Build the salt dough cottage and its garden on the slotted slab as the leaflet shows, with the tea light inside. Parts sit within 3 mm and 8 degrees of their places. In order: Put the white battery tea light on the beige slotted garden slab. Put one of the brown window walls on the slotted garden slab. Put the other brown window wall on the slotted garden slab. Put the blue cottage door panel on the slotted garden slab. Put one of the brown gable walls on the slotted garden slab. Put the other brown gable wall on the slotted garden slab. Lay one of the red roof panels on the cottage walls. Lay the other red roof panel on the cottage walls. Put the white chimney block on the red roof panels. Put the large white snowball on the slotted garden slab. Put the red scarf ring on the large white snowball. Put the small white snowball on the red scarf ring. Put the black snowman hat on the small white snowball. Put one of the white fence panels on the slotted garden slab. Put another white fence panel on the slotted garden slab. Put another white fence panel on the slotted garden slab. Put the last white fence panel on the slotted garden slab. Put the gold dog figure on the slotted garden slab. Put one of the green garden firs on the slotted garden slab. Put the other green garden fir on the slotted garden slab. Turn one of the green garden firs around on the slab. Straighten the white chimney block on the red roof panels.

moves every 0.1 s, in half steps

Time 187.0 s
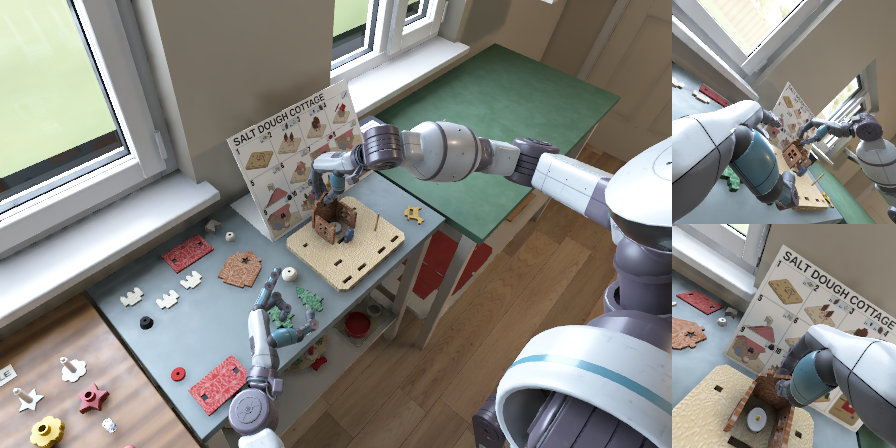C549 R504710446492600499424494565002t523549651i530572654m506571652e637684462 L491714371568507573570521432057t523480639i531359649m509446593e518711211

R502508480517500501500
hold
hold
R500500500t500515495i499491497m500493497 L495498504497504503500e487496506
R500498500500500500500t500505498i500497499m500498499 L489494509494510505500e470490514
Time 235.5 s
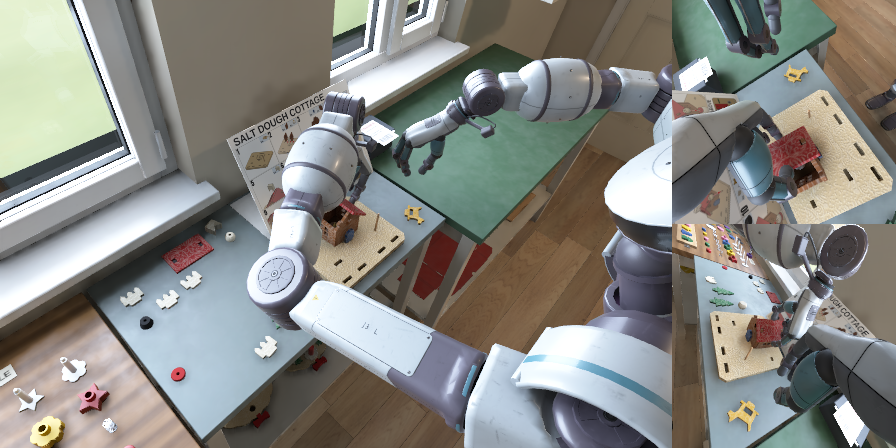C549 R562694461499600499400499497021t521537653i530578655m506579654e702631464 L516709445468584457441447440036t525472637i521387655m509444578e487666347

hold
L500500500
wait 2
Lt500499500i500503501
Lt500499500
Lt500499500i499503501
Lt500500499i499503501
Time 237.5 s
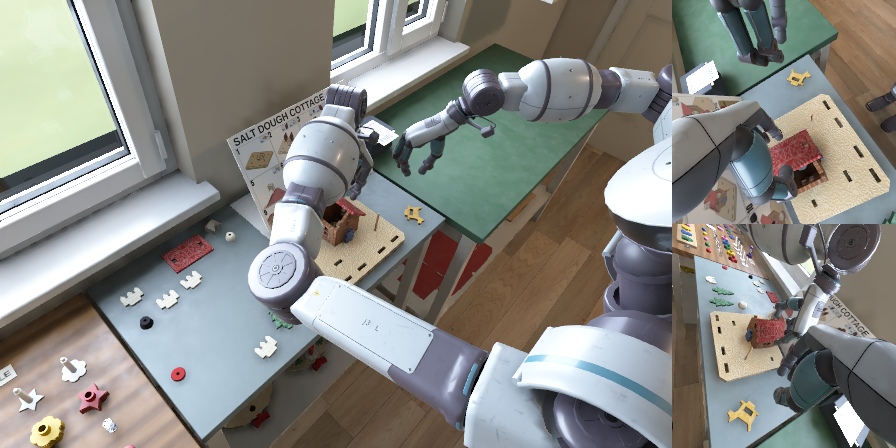C549 R562694461499600499400499497021t521537653i530578655m506579654e702631464 L517705446468584457442447439036t525472636i521387657m509444578e487662349

L444442477514472501500e449456446
L425442464518466500500i503494499
L421446462518464500500i503494499
L421462465517464501500i503494499
L422480466515464503500i503495499
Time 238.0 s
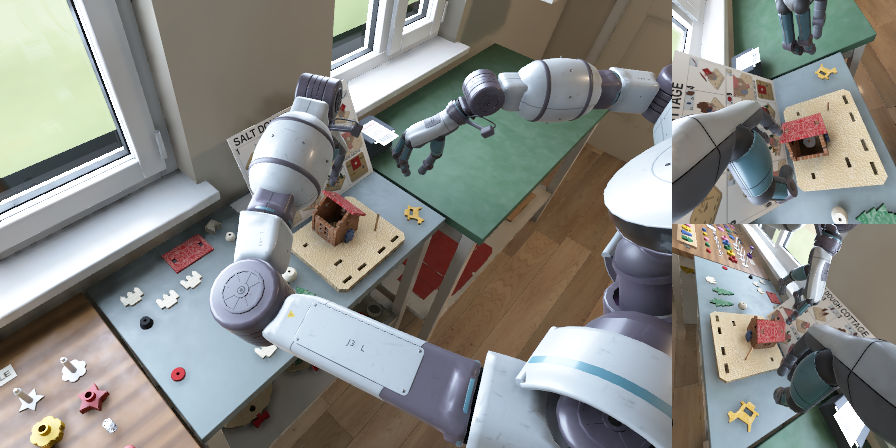C549 R562694461499600499400499497021t521537653i530578655m506579654e702631464 L500690439479590462464457417042t525472636i526375655m509444578e475656332

L424498465514464501500i503498500
L422506464517464501500i503497499
L422514464517464501500i502498500
L421514465515464503500i501500500
L424512465515464503500
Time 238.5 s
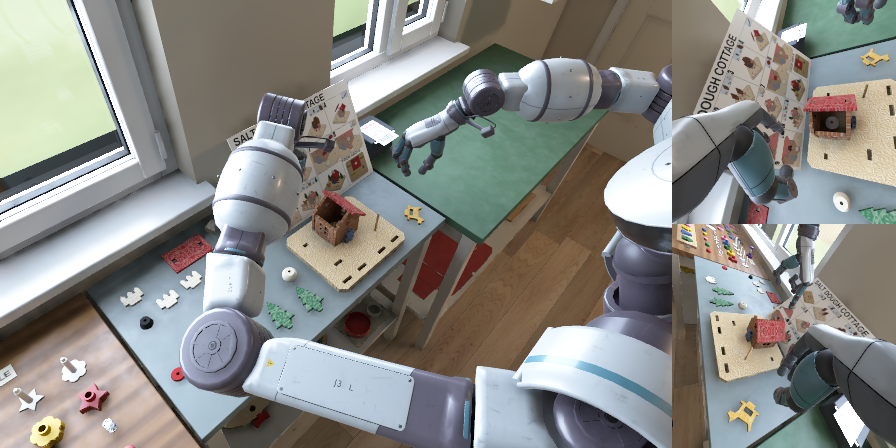C549 R562694461499600499400499497021t521537653i530578655m506579654e702631464 L480692431489595470494469405044t525472636i530372654m509444578e468660313

L424514465515464503500i500498500
L424512465515464503500i500497499
L422514464515464503500
L424512465515464503500i500501500
L425514464515466503500
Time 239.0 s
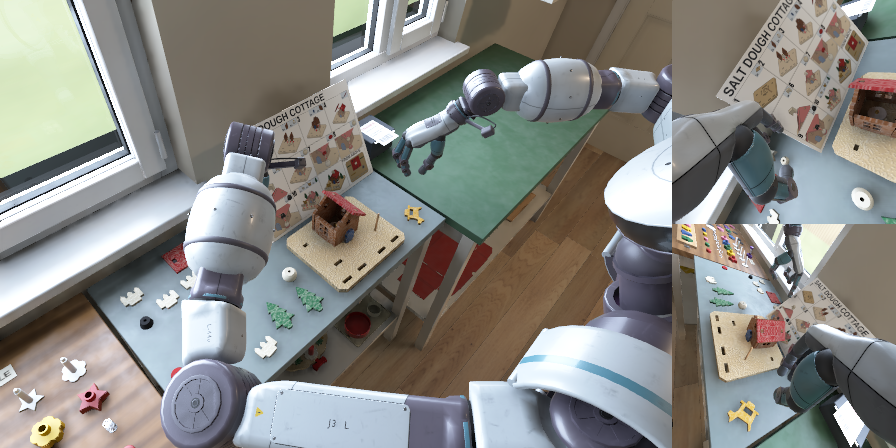C549 R562694461499600499400499497021t521537653i530578655m506579654e702631464 L460696422496598481526483405043t525472636i530372654m509444578e465665296

L425516464515466503500
L425520464515464503500i500502501
L426534465515464503500
L426550465515466503500i500501500e505522444
L428570467515466503500i500499500
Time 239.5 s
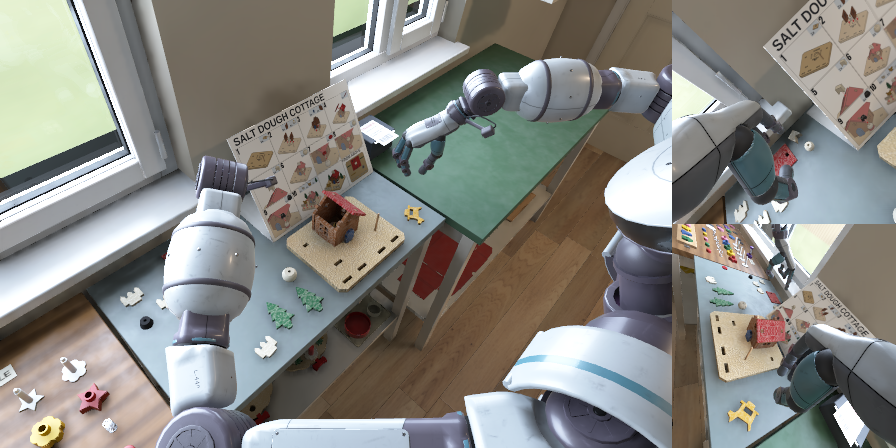C549 R562694461499600499400499497021t521537653i530578655m506579654e702631464 L441703414498600494555496416042t525472636i530375655m509444578e465670281

L430578467515466503500
L437584469514470504500i500499500
L450578474511474504500
L470562486507484502500
L488542495i500498499e505512493
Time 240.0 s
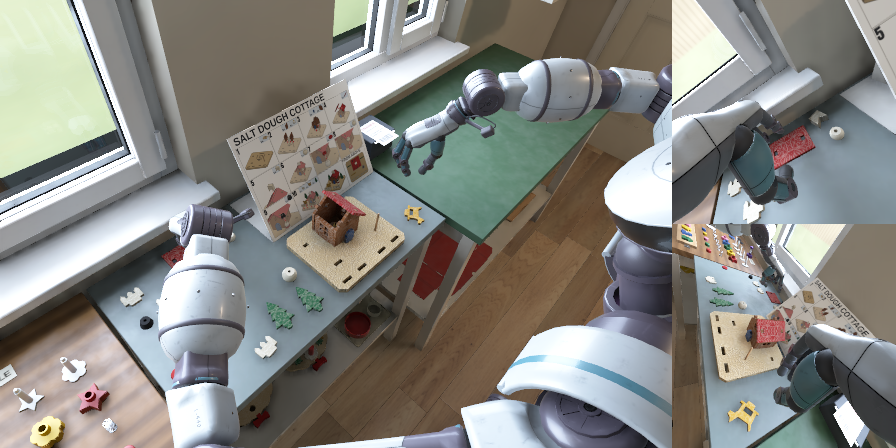C549 R562694461499600499400499497021t521537653i530578655m506579654e702631464 L427721408497600503573504432043t525472636i530373655m509444578e469679273

L500520500
hold
Li500497499
Li500497499
hold
hold
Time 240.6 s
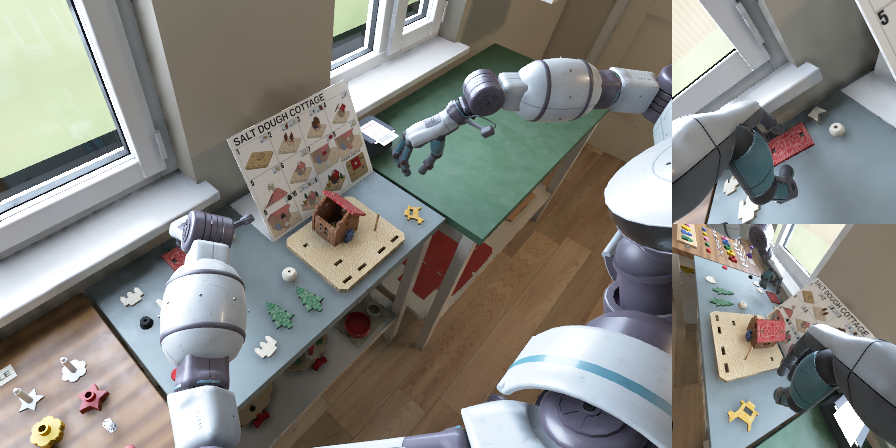C549 R562694461499600499400499497021t521537653i530578655m506579654e702631464 L426725407497600504573505432042t525472636i530376655m509444578e469679272

hold
L500506497
L502512493
L504522486500502500500
L504528483
L504530486
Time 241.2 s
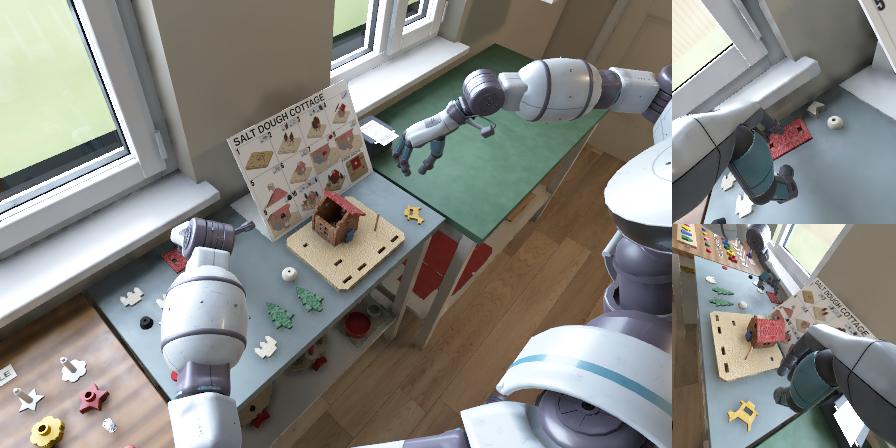C549 R562694461499600499400499497021t521537653i530578655m506579654e702631464 L427729405496600504573505432042t525472636i530376655m509444578e470680270

L503526495
L500518500
L502512499
L509506489
L519506482
